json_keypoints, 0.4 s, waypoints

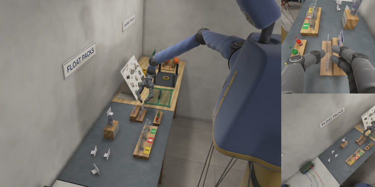R 668 -545 128, 2 77 -64, 100 -1 2, 13, tips 0 -18 177, 15 17 178, -15 17 178. Base. Camera 288 994 1103, 22 -84 -50, -96 -27 3
{"arm": {"points": [666.1, -637.2, 205.4, 652.1, -545.0, 128.0, 684.8, -545.3, 128.7], "thumb": [0.0, -18.4, 176.5], "index": [15.2, 16.9, 178.1], "middle": [-15.2, 16.7, 178.0]}, "base": [0.0, 0.0, 0.000]}

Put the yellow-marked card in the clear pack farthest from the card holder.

{"arm": {"points": [667.7, -638.5, 156.1, 653.6, -546.6, 78.6, 686.5, -547.1, 78.9], "thumb": [0.0, -17.9, 176.5], "index": [15.2, 16.2, 178.1], "middle": [-15.2, 16.0, 178.0]}, "base": [0.1, 0.0, 0.000]}
